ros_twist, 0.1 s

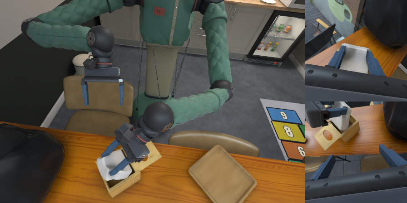R 812 -181 214, 58 10 -81, 16 -99 0, 110. L 1002 -112 161, 52 -62 -59, -77 -64 0, 53. Camera 1163 3 669, -64 -2 -77, -11 99 7

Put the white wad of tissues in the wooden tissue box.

right_twist: {linear: {x: 0.000, y: 0.000, z: 0.000}, angular: {x: 0.00, y: 0.00, z: 0.00}}
right_gripper: {position: 0.110}
left_twist: {linear: {x: -0.014, y: 0.018, z: -0.110}, angular: {x: 0.00, y: 0.00, z: 0.00}}
left_gripper: {position: 0.052}
